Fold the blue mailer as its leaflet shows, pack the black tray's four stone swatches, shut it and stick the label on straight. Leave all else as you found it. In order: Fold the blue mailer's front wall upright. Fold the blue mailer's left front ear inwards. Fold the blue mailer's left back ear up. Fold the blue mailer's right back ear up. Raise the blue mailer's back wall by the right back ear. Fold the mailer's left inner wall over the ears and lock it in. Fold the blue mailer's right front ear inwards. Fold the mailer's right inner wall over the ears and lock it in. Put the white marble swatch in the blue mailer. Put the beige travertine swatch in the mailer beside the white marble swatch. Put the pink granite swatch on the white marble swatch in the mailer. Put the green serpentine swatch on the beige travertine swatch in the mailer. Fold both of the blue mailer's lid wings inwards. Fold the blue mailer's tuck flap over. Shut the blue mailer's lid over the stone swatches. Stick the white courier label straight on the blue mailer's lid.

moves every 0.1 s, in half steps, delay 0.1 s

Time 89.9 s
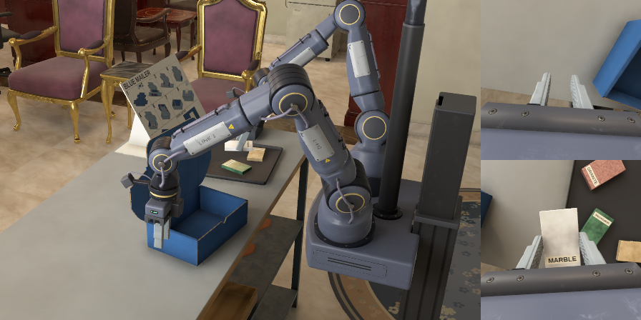C526 R502704691466594501500499600054e582600704 L458705554493600501523500597030e530606551

R500498390498518501500e468494449
R497500389500520500500e462496441
R496498390500520500500
R489498390498518501500
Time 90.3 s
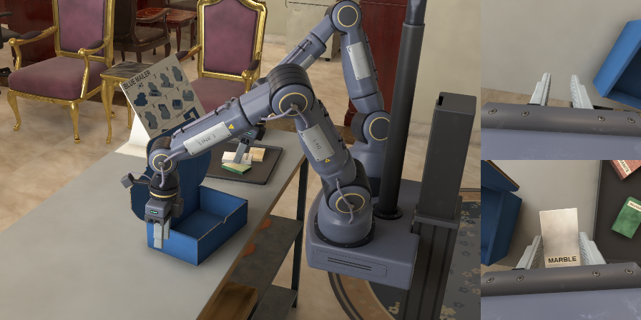C526 R501704669466594505513499599054e576598693 L458705554493600501523500597030e530606551

R486500392498518501500
R478500395498518501500
R474500395500518500500
R468502396500518500500
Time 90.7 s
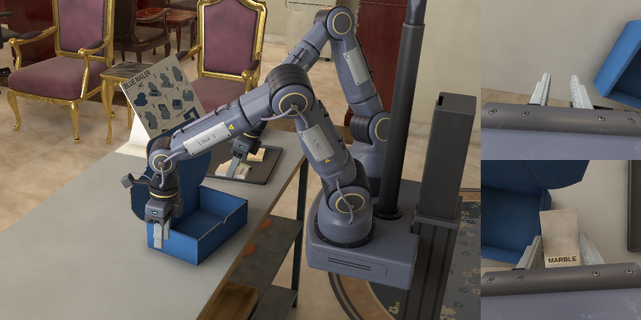C526 R497704647467594509526500597054e568599678 L458705554493600501523500597030e530606551

R462502399498516501500
R456502404498516501500
R452502405499516503500
R450504406501516502500
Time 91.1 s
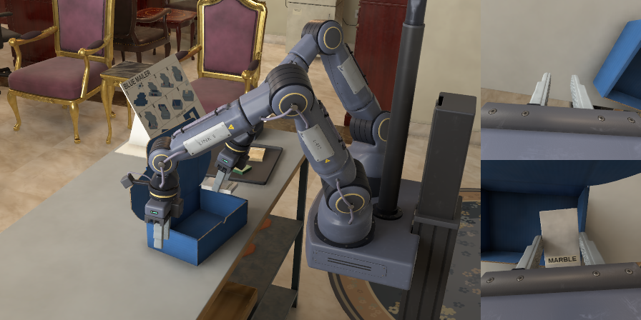C526 R488705626469594513538500593054e558605661 L458705554493600501523500597030e530606551

R448504405500516500500
R448504405498516501500
R450502411499514503500
R471500441499508503500
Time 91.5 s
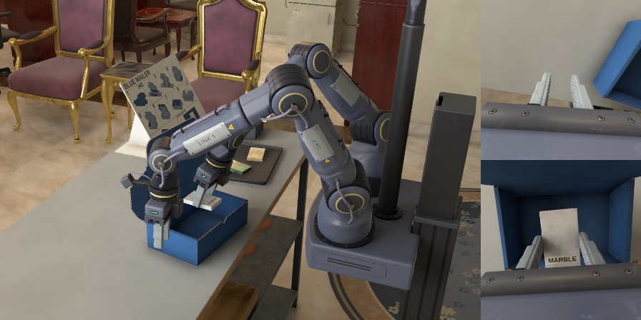C526 R477707606471594517548500587054e549617645 L458705554493600501523500597030e530606551

hold
hold
R502496504
hold
